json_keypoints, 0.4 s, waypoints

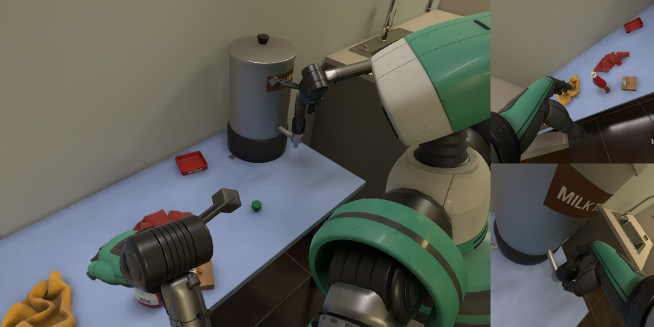R 504 -292 190, 0 1 -100, 53 -85 0, 37, tips 15 20 124, 24 72 125, 6 72 125, -10 41 58, -21 40 53. L 340 405 328, 0 0 -100, -100 0 0, 96, tips 15 12 123, 21 -106 124, 4 -106 125, -13 -107 122, -28 -104 102. Base. Camera 60 533 801, 47 -60 -65, -77 -64 3
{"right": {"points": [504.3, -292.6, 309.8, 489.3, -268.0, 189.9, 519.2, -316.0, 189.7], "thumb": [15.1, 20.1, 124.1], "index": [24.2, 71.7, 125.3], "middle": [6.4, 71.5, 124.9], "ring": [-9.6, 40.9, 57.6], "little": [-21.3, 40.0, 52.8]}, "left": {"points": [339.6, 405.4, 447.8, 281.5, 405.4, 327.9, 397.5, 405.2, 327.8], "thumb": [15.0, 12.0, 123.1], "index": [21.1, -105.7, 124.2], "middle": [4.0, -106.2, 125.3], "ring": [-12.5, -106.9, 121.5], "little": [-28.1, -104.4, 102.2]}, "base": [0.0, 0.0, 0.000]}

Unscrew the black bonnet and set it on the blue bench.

{"right": {"points": [503.1, -292.1, 309.9, 486.0, -281.7, 189.7, 522.4, -302.7, 190.1], "thumb": [16.1, 34.2, 121.1], "index": [23.2, 64.8, 124.3], "middle": [6.4, 65.5, 122.9], "ring": [-10.1, 43.2, 55.7], "little": [-21.2, 40.7, 51.5]}, "left": {"points": [339.4, 405.0, 448.5, 281.4, 405.0, 328.5, 397.4, 404.9, 328.5]}, "base": [-0.1, -0.2, 0.000]}
